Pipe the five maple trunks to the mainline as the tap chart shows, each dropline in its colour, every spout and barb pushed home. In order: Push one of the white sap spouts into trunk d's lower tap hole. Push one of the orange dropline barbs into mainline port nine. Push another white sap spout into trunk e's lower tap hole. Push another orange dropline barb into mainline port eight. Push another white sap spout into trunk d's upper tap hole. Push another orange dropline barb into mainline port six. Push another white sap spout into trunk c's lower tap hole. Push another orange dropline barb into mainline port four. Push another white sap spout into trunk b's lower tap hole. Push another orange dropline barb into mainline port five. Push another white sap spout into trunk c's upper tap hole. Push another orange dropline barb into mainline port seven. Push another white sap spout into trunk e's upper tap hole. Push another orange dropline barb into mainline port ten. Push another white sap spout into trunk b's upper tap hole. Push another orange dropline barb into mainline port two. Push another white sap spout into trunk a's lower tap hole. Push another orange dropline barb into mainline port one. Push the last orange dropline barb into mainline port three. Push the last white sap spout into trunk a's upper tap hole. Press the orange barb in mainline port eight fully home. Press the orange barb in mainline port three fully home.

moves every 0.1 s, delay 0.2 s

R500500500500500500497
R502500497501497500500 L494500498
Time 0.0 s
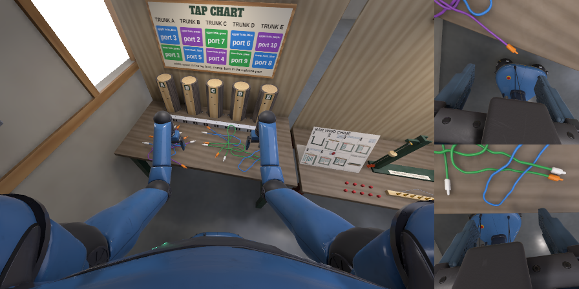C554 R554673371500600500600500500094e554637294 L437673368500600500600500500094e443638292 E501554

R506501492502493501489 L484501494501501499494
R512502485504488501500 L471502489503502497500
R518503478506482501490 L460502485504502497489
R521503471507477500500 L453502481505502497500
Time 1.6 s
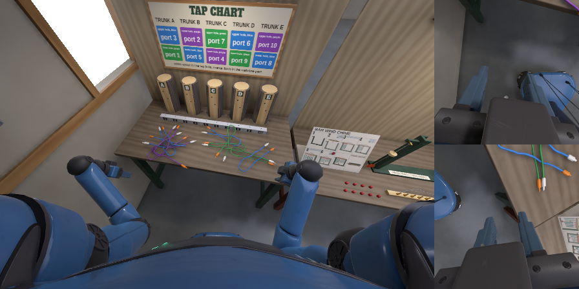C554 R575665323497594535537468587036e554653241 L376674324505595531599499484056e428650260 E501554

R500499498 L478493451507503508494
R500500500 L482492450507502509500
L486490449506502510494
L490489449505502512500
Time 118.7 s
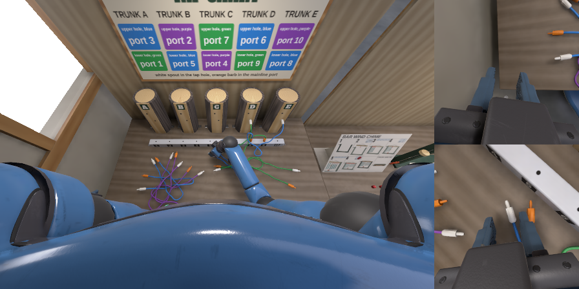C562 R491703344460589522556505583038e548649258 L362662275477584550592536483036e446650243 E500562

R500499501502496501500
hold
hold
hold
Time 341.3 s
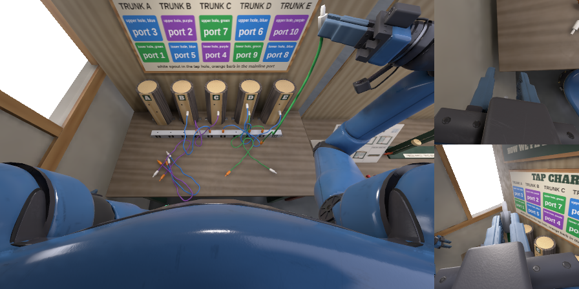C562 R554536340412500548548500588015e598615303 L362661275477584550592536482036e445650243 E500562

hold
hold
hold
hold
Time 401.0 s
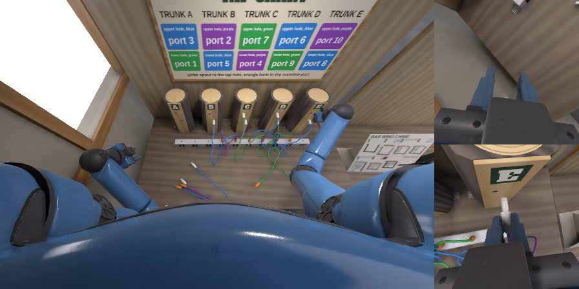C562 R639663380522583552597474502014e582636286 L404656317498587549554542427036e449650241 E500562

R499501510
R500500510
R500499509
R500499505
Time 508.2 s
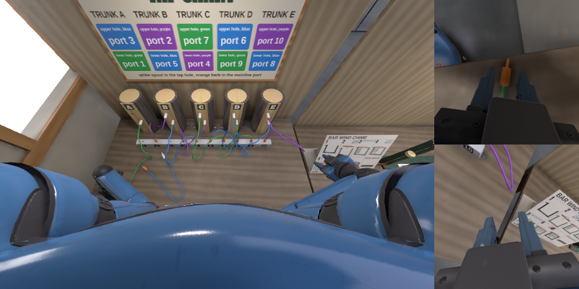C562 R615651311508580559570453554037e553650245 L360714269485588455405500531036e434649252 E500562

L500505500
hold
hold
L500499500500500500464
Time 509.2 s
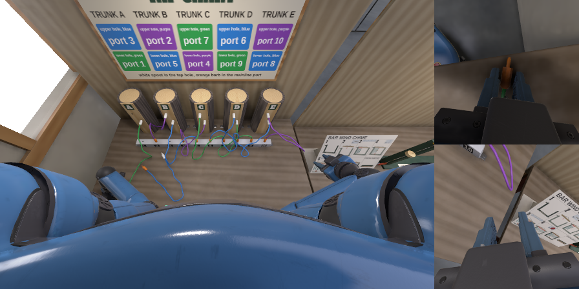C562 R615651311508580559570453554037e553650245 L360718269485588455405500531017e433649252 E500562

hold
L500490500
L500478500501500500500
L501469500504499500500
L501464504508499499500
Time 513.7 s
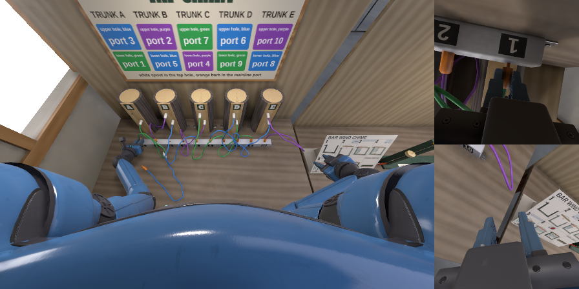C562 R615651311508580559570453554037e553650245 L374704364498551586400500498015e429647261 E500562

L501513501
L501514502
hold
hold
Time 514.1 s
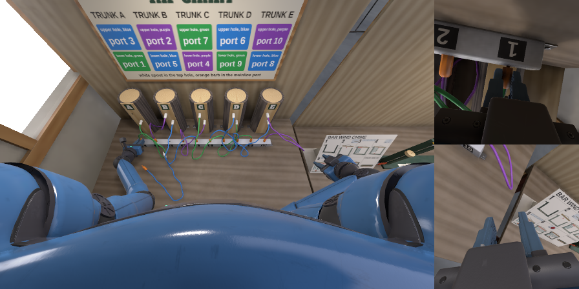C562 R615652312507580560570453554037e552651246 L374706365498550587400500498015e427647263 E500562

hold
L501507501
L501504500
L501502500
L501500499
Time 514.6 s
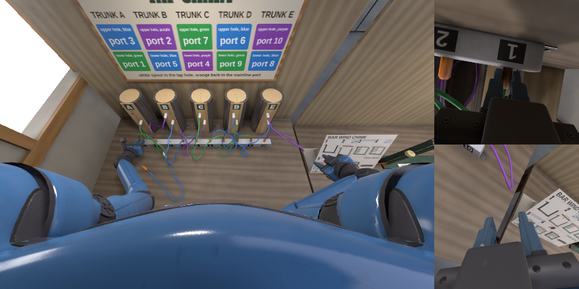C562 R615652312507580560570453554037e553650246 L374706365498550587400500498015e427647263 E500562

L501499499
hold
hold
L501499499500500499515
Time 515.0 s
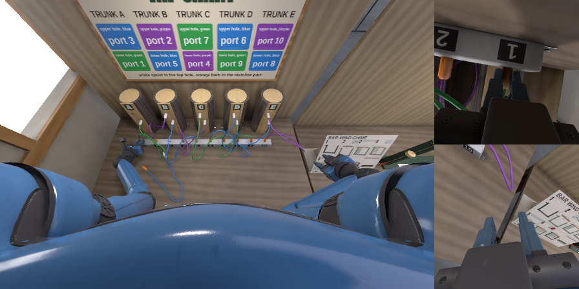C562 R615651311508580559570453554037e554650245 L375706364498551586400500498015e429647261 E500562

hold
hold
hold
hold
hold
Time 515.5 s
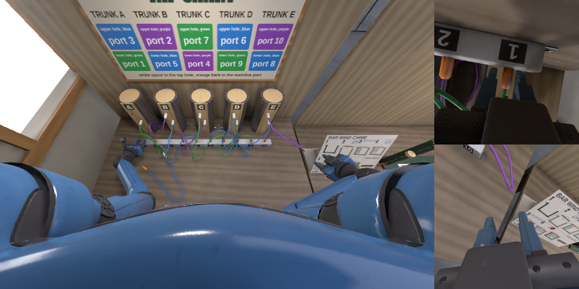C562 R615651311508580559570453554037e553650245 L375706364499551586400501498030e429647261 E500562

L499498495500500500504
L499497486
L500495476
L501491469
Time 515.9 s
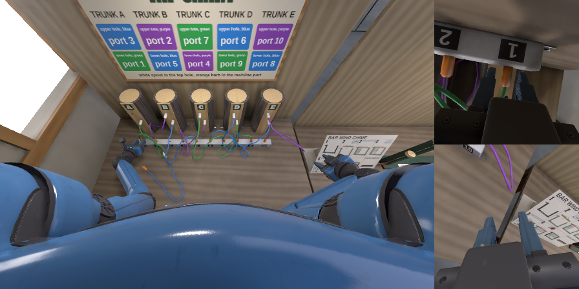C562 R615651311508580559570453554037e553650245 L375705362499551586400501498034e429647260 E500562

L501486463499501502500
L502481458498503505500
L504482463496506510503
L506490475494510517500
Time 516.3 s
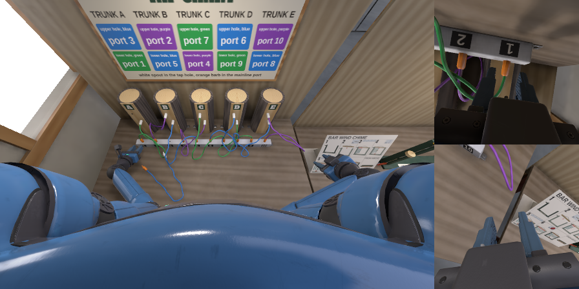C562 R615651311508580559570453554037e553650245 L375702350498552586400499499034e436649252 E500562

L508497485492513522500
L508502491491515523500
L507503494490516523500
L507502494490516523500
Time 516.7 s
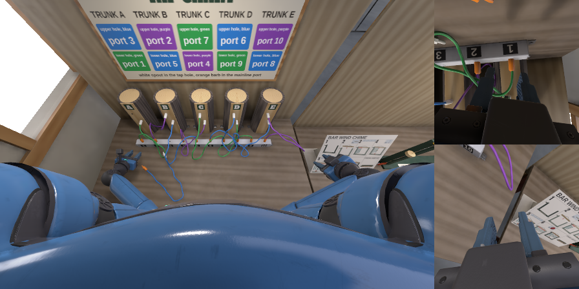C562 R615651311508580559570453554037e553650245 L378697337496560580405473516037e444650245 E500562

L507502493490516522500
L506501492490516522500
L505501492489517522500
L505501492489517521500
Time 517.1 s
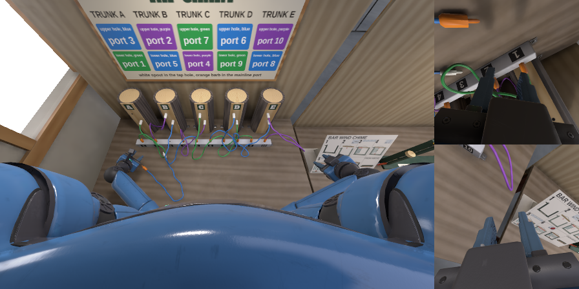C562 R615651311508580559570453554037e553650245 L381698334492571570427448544037e447650243 E500562

L504500492489518520500
L504499492488518520500
L503499491488518520500
L503499491487519520500
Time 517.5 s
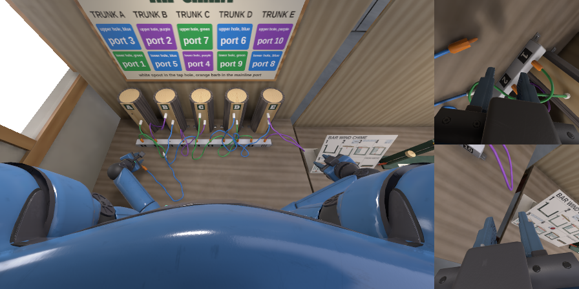C562 R615651311508580559570453554037e553650245 L383698331486579560461440570037e450650240 E500562

L503498491487519519500
L502497491487519518500
L502496491486519518500
L502496491485519518500
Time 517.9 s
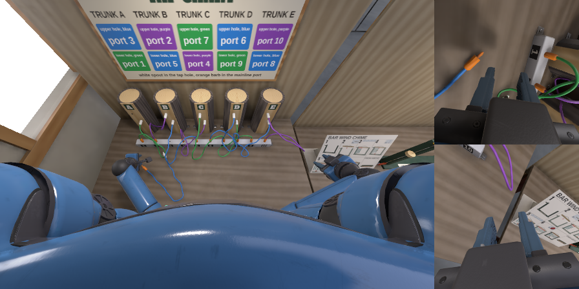C562 R615651311508580559570453554037e553650245 L385697327477584549501450587037e451650238 E500562

L501496491485519517500
L501496491485520516500
L502502491485518514500
L503512491487515512500
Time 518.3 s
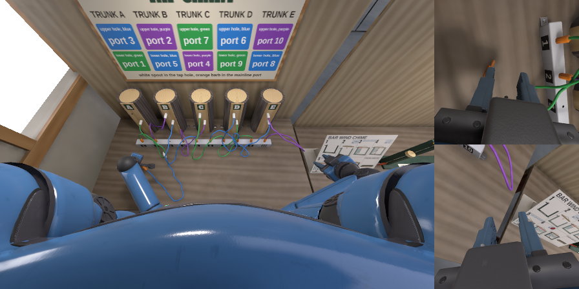C562 R615651311508580559570453554037e553650245 L385696323467587537538476589037e452650236 E500562

L503517492491511508500
L503517494495506504500
L502512497498502502500
L501505499499501501500
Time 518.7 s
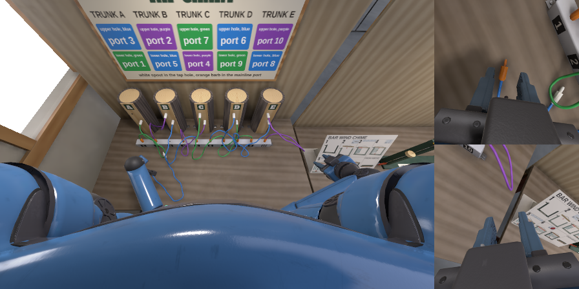C562 R615651311508580559570453554037e553650245 L387701319461587530558498582037e452650234 E500562

hold
hold
L499507502
L497516503501500500500
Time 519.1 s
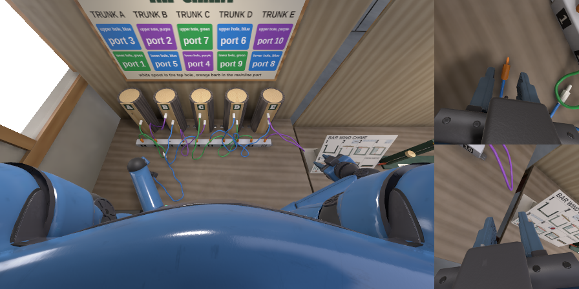C562 R615651311508580559570453554037e553650245 L387703318460587529559500581037e453650233 E500562

L496521503501501500500
L497522503
L499521502501501501500
L500518501
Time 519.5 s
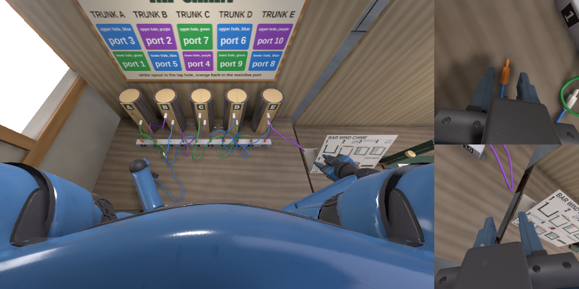C562 R615651311508580559570453554037e553650245 L386710320460587530560500580037e452650235 E500562

L500513500500500500500
L500509500
hold
L500501500
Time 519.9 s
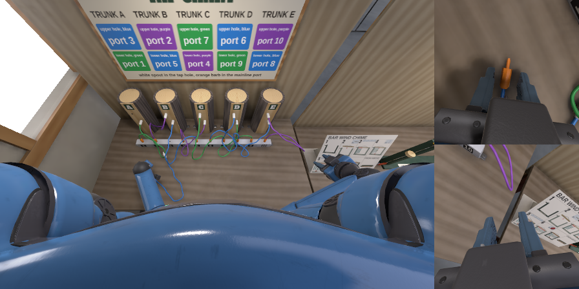C562 R615651311508580559570453554037e553650245 L386717320460586531560500580037e451650236 E500562

hold
L500500500500500500463
hold
hold
hold
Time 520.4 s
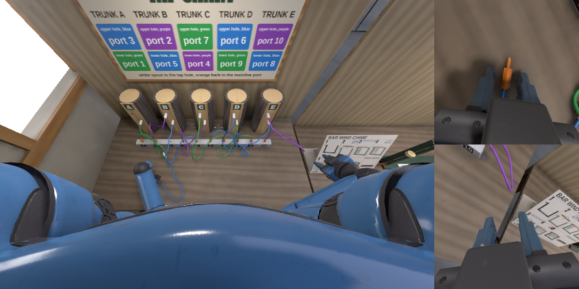C562 R615651311508580559570453554037e553650245 L386718320460586531560500580036e451650236 E500562

hold
hold
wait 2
L500490500
L501479500500501499500
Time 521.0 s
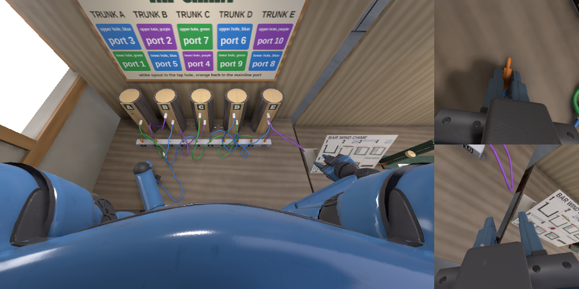C562 R615651311508580559570453554037e553650245 L386718320460586531560500580015e451650236 E500562

L505474501501505496500
L508474503502510492500
L512473505504514487500
L515472506505518485500
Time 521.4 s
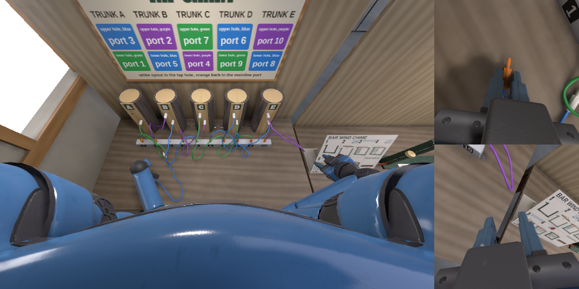C562 R615651311508580559570453554037e553650245 L387711320463587533563498578015e452650235 E500562

L516471507507520485500
L517470507509520485500
L517468506510519486500
L518467505511519488500
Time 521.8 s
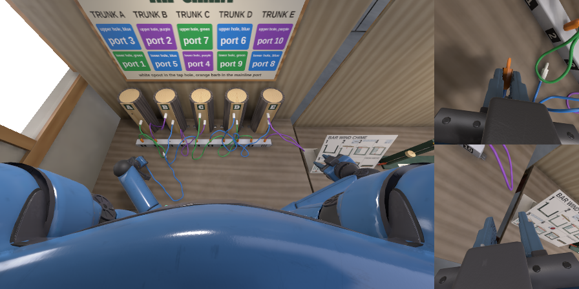C562 R615651311508580559570453554037e553650245 L393698323491588546578478559014e452650237 E500562

L519464504513520489500
L522461502514520491500
L524456499515520494500
L525453497515520495500
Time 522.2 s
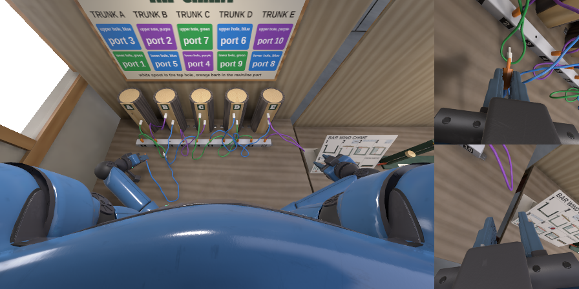C562 R615651311508580559570453554037e553650245 L401684325522578558585455528014e449650241 E500562

L526451496516519497500
L527450496518518498500
L526449495519517499500
L523448494520515499500
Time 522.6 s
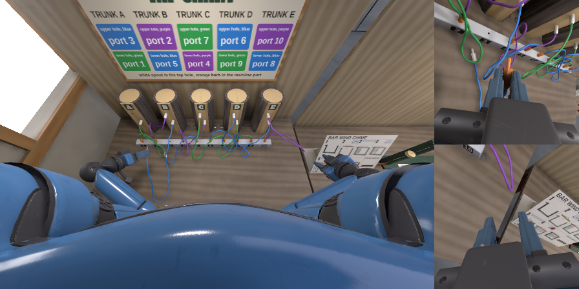C562 R615651311508580559570453554037e553650245 L412663324544562565585448492014e448650242 E500562

L519447494520513500500
L515445494520511500500
L510444494521509500500
L506444494521508501500
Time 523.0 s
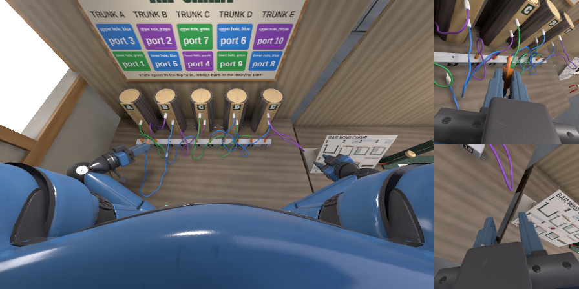C562 R615651311508580559570453554037e553650245 L422641322559542569580457458014e448650243 E500562

L504444494520506501500
L502443494520505501500
L501443494518504501500
L501444495516502501500
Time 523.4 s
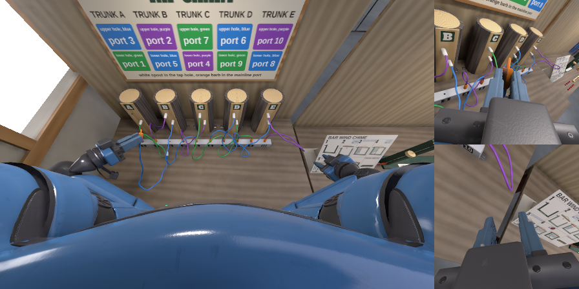C562 R615651311508580559570453554037e553650245 L425616319566523571575475438015e442650246 E500562

L501444497513501502500
L501445498509501502500
L501446499505501503500
L500446500502501503500
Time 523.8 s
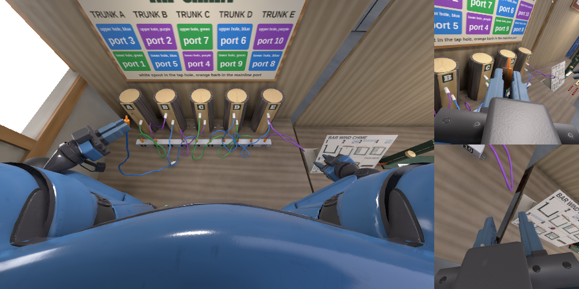C562 R615651311508580559570453554037e553650245 L426592317569509572573494432015e430649252 E500562

L500447501499501504500
L501448502496500504500
L502448502495500504500
L502448501496500505500
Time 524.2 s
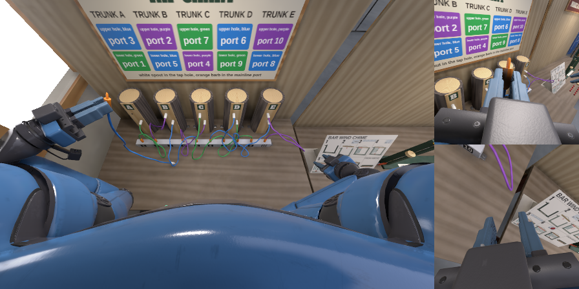C562 R615651311508580559570453554037e553650245 L426568316569511571572500430015e406638264 E500562

L502450501496500505500
L502456501496500504500
L501467501497500502500
L501478500499500501500
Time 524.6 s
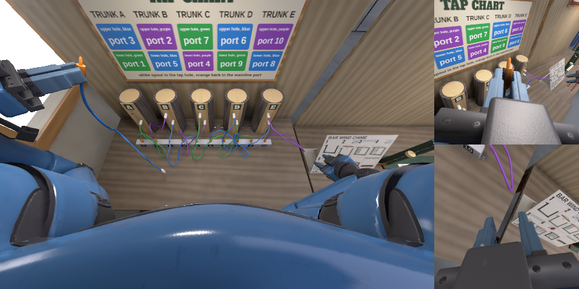C562 R615651311508580559570453554037e553650245 L427546317568522570572500430015e382613279 E500562

L501489500500500501500
L500497500
hold
hold
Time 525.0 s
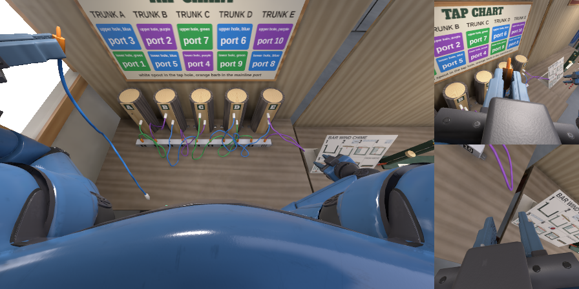C562 R615651311508580559570453554037e553650245 L428535317567526569572500430015e375599284 E500562

hold
hold
hold
hold
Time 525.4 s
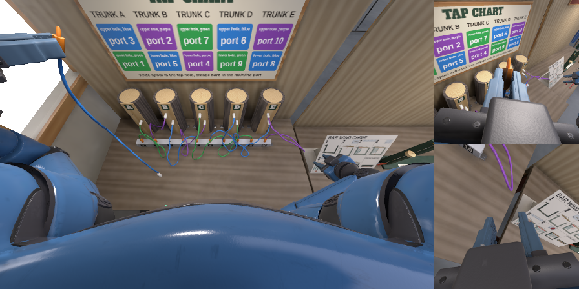C562 R615651311508580559570453554037e553650245 L427536317567526569572500430015e375599284 E500562

hold
hold
hold
hold
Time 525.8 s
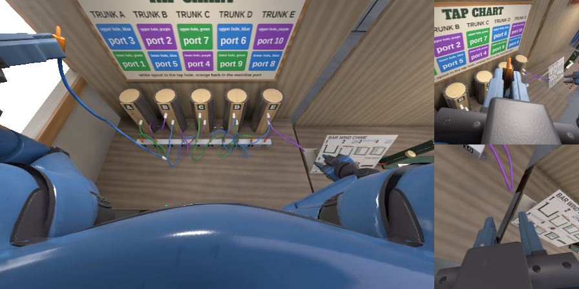C562 R615651311508580559570453554037e553650245 L427536317567526569572501430015e375599284 E500562

hold
hold
hold
hold
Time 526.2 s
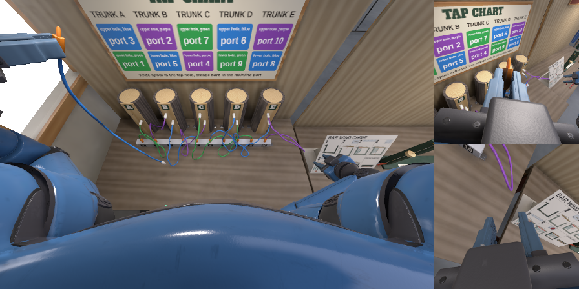C562 R615651311508580559570453554037e553650245 L427536317567526569572501430015e375599284 E500562

hold
hold
hold
hold
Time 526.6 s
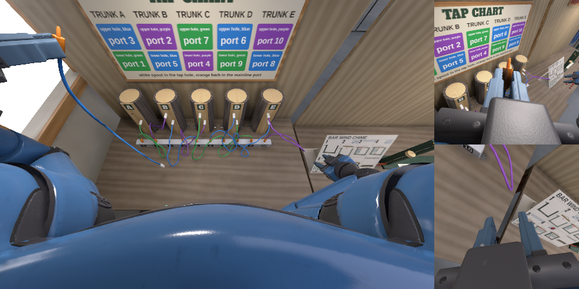C562 R615651311508580559570453554037e553650245 L427536317567526569572501430015e375599284 E500562

hold
hold
hold
hold
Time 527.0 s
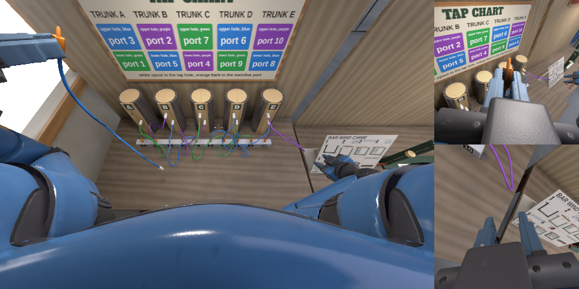C562 R615651311508580559570453554037e553650245 L427536317567526569572501430014e375599284 E500562

hold
hold
hold
hold
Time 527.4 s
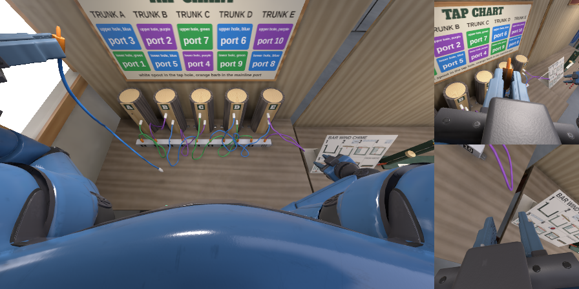C562 R615651311508580559570453554037e553650245 L427536317567526569572501430014e375599284 E500562

hold
hold
hold
hold
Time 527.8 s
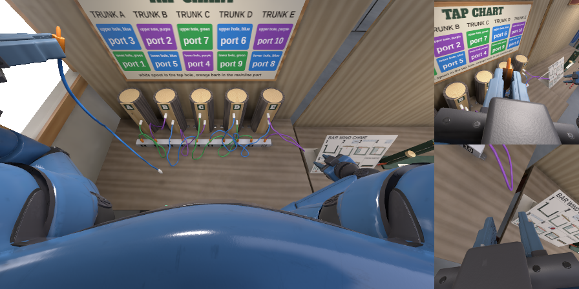C562 R615651311508580559570453554037e553650245 L427536317567526569572501430014e375599284 E500562

hold
hold
hold
hold
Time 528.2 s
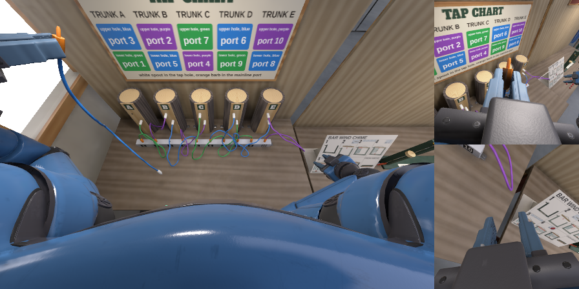C562 R615651311508580559570453554037e553650245 L427536317567526569572501430014e375599284 E500562

hold
hold
hold
hold
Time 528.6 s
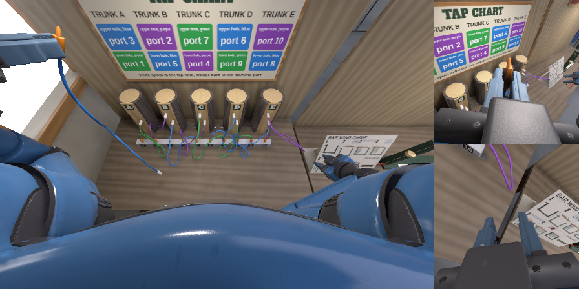C562 R615651311508580559570453554037e553650245 L427536317567526569572501430014e375599284 E500562

hold
hold
hold
hold
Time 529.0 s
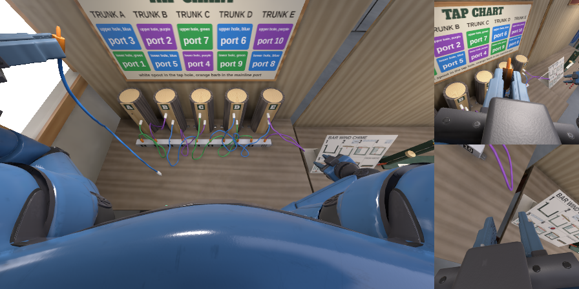C562 R615651311508580559570453554037e553650245 L427536317567526569572501430014e375599284 E500562

hold
hold
hold
hold
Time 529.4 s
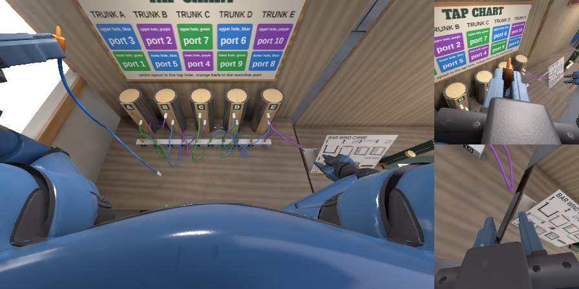C562 R615651311508580559570453554037e553650245 L427536317567526569572501430014e375599284 E500562

hold
hold
hold
hold
